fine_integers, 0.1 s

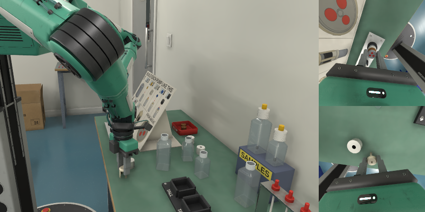R 398 -190 811, 0 -1 -100, 60 -80 0, 30. L 339 86 852, 0 -1 -100, -85 -52 0, 27. Base. Camera 480 -916 1280, 4 95 -31, 100 -4 3
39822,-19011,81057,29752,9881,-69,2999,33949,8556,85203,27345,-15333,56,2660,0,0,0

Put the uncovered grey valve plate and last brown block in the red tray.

39826,-18985,80976,29753,9872,-63,4399,33908,8492,86037,27353,-15325,66,2348,0,-14,-2
